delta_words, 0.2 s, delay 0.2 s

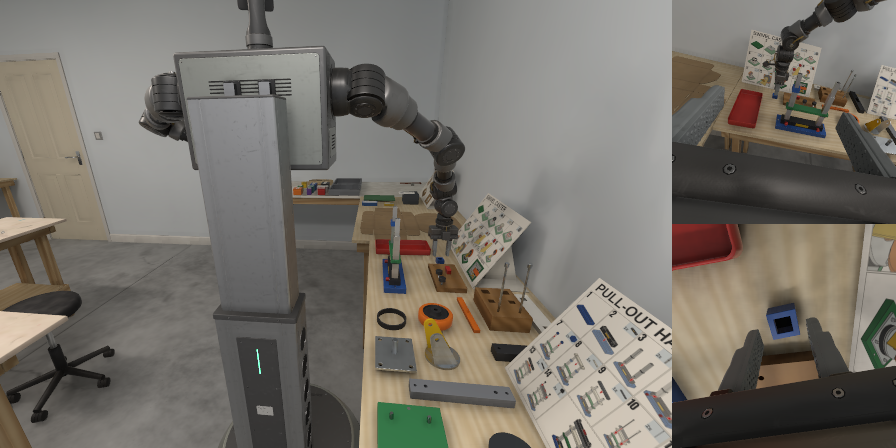R 441 546 1173, 0 100 0, 100 0 -3, 43. L -210 165 1265, 98 15 -11, -11 0 -99, 110. Base. Camera 1353, -1 33 95, 100 2 0

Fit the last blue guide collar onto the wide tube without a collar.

R left 1 down 28 away 1 tipnear 1 cw 1 L right 0 B500500500
